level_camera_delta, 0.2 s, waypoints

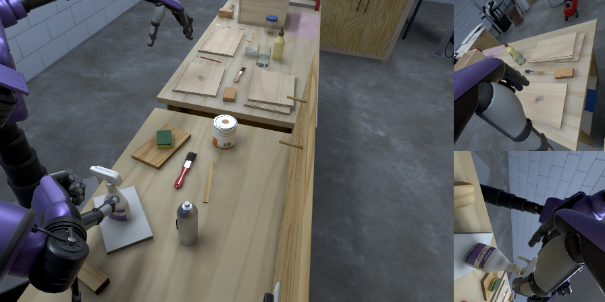R -340 743 591, 29 45 85, -95 0 32, 65, tips 26 19 218, 26 145 219, 11 76 130, -18 70 115, -38 68 104. L -226 647 1482, 0 100 0, -85 0 -53, 168, tips 26 19 216, 37 -182 218, 7 -183 219, -22 -184 213, -49 -181 180. Camera 956, 5 68 74, 100 -7 0

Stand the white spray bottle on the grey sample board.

R491468474499499501499t500500500i500500500m500500499r500500500l501500499 L500500500500500500500
